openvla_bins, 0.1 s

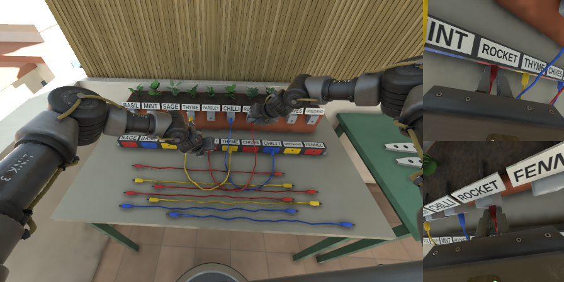R 186 -92 800, -28 18 94, 94 26 22, 13. L -13 36 787, 32 20 93, 94 -18 -29, 14. Base. Camera 649, 0 -66 -75

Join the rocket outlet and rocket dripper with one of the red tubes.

128 128 128 128 128 128 68 128 128 128 128 128 128 66 128 128 128
